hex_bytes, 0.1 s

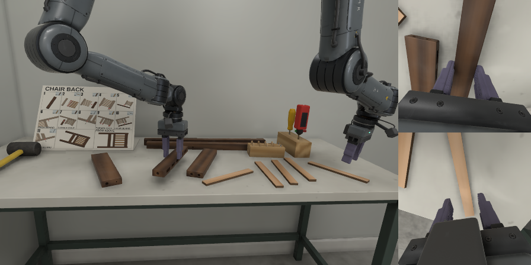R 553 279 794, -9 99 11, 79 0 61, 50. L -84 287 791, 0 100 0, -97 0 24, 39. Base. Camera 349, 1 25 97, 100 -4 0

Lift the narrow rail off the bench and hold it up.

8008008008008008007907B27BA75C83C7FD80FFFF800800800
